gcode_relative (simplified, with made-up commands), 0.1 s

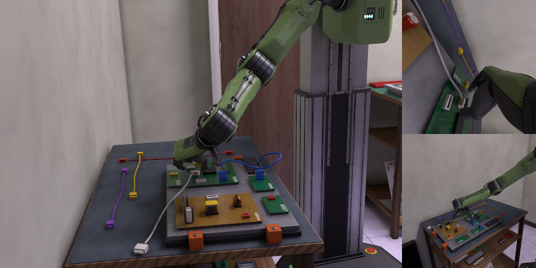R 231 -631 848, -60 30 -74, -45 -89 1, 27, tips 15 18 124, 15 76 125, 6 44 74, -10 40 66. Base. Camera 1372 -864 1271, -94 22 -27, 24 97 -5

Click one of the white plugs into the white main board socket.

G91 G1 X-3.1 Y1.2 Z-4.9 A0.0 B0.2 C0.0 S26.9
